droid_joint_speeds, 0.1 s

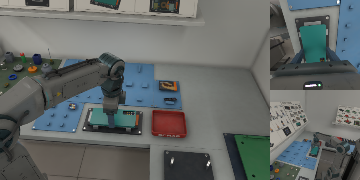R joints 68 -10 23 111 4 78 -127, 304 -216 31, 0 0 -100, 99 -17 0, 77. Torso joints 159. Base. Camera -253 -221 666, 73 -9 -67, -10 -99 3

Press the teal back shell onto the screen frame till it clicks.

[-0.01, 0.01, 0.00, 0.05, 0.00, -0.06, 0.00, 0.39, -0.001, 0.000, 0.000, 0.00]
